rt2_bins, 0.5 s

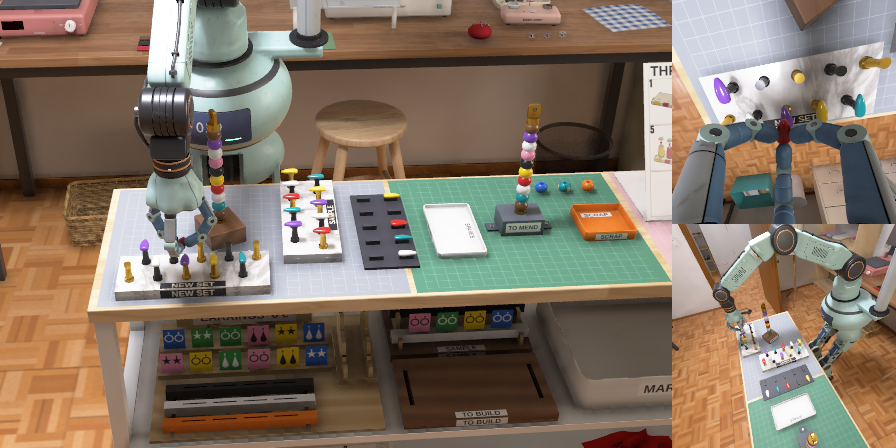R 616 -47 86, -2 0 -100, 64 77 -1, 13, tips 0 -16 133, 12 8 133, -12 7 132. Base. Camera 1926 93 965, -84 8 -54, 8 100 1

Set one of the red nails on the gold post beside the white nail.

0 129 62 120 129 128 166 255 128 128 128 128 128 128 127 128 128 128 128 128
